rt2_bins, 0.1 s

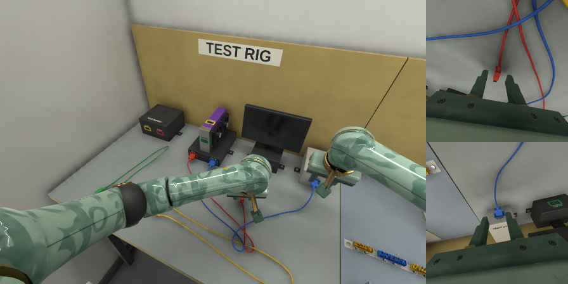R 614 -93 118, 36 0 -93, 1 100 1, 36. L 519 111 34, 31 13 -94, -38 92 0, 38. Base. Head 25 41. Camera 137 36 598, 68 32 -66, 43 -90 0

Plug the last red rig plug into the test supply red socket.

0 128 128 128 128 128 128 172 129 128 133 129 130 130 168 128 128 128 128 128
